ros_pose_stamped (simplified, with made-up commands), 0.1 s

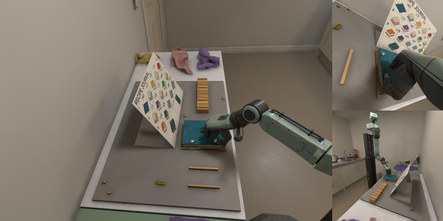R 427 -267 53, 3 -2 -100, 87 -49 3, 5, tips 22 37 129, 24 71 130, 8 52 82, -13 50 74. Base. Camera 499 372 817, 15 -73 -67, -99 -12 -8
pose: {position: {x: 0.4268, y: -0.2670, z: 0.0529}, orientation: {x: 0.864, y: 0.503, z: 0.007, w: 0.015}}
gripper: {position: 0.0053}
thumb: {thumb_x: 0.0223, thumb_y: 0.0370, thumb_z: 0.1287}
index: {index_x: 0.0242, index_y: 0.0705, index_z: 0.1304}
middle: {middle_x: 0.0085, middle_y: 0.0522, middle_z: 0.0824}
ring: {ring_x: -0.0135, ring_y: 0.0495, ring_z: 0.0736}
base: {forward: 0.0000, left: 0.0000, turn_left: 0.000}

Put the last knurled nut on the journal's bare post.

pose: {position: {x: 0.4268, y: -0.2673, z: 0.0528}, orientation: {x: 0.893, y: 0.449, z: 0.007, w: 0.019}}
gripper: {position: 0.0022}
thumb: {thumb_x: 0.0224, thumb_y: 0.0386, thumb_z: 0.1282}
index: {index_x: 0.0241, index_y: 0.0681, index_z: 0.1294}
middle: {middle_x: 0.0084, middle_y: 0.0522, middle_z: 0.0823}
ring: {ring_x: -0.0134, ring_y: 0.0496, ring_z: 0.0736}
